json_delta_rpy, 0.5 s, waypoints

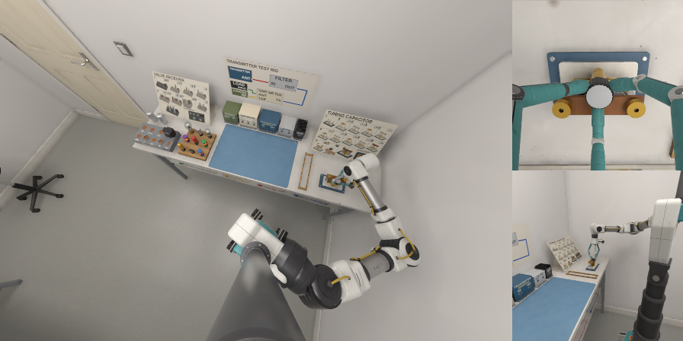R 582 -177 94, 1 1 -100, 15 99 1, 27, tips 0 -17 198, 17 11 199, -18 11 199. Base. Camera 25 26 1103, 28 23 -93, 61 -79 -1

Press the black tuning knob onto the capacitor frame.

{"arm": {"position": {"x": -0.7, "y": -0.3, "z": -20.7}, "grip": 0.18, "thumb": {"thumb_x": 0.0, "thumb_y": 33.7, "thumb_z": -15.0}, "index": {"index_x": -39.8, "index_y": -24.5, "index_z": -21.3}, "middle": {"middle_x": 42.5, "middle_y": -25.3, "middle_z": -22.5}}, "base": {"forward": 0.0, "left": -0.1, "turn_left": 0.0}}
